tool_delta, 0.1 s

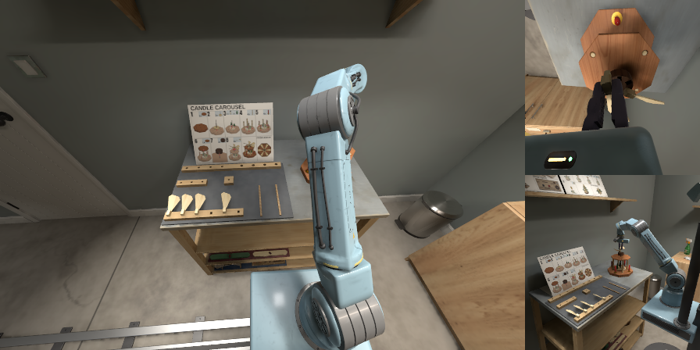R 282 404 610, -2 100 -1, -37 1 93, 11. Base. Camera 661, 0 73 68, 100 0 0

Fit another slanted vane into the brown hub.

R444503501499500514489
